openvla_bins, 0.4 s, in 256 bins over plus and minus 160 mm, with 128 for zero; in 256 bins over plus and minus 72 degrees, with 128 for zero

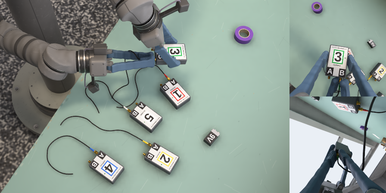R 13 -100 1064, 99 -3 11, -11 -51 85, 7. L 74 -122 1067, 42 36 83, 8 90 -43, 53. Camera 1081, 1 -44 -90

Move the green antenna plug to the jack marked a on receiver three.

128 128 128 41 132 118 0 128 128 128 128 128 128 90
